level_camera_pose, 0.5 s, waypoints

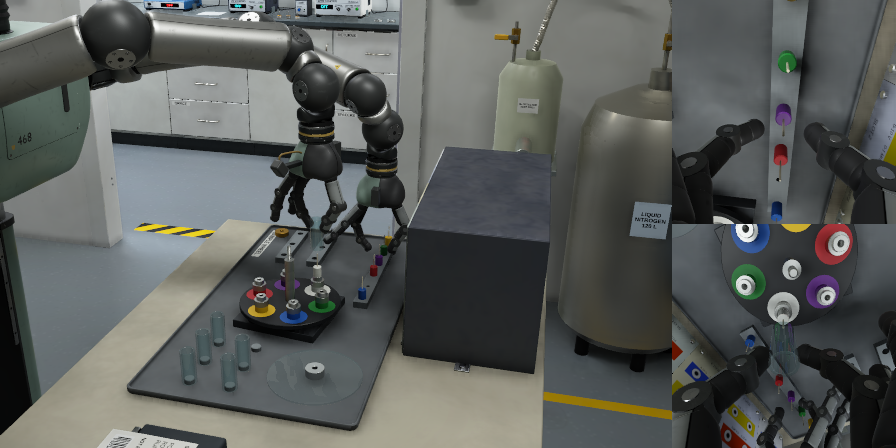R -32 501 1216, 0 100 0, -77 0 64, 18, tips 0 -19 144, 23 78 145, 0 17 146, -23 78 145. L 87 609 1360, 0 100 0, 96 0 -27, 31, tips 0 25 145, 23 -98 133, 0 -23 147, -23 -99 132. Base. Camera 670, 0 38 92, 100 0 0
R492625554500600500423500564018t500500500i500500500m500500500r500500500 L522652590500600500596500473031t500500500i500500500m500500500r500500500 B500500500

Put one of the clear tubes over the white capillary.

R492633554498600501423498564003t500508497m500487495 Lt500499500i500495495m500501500r500496496
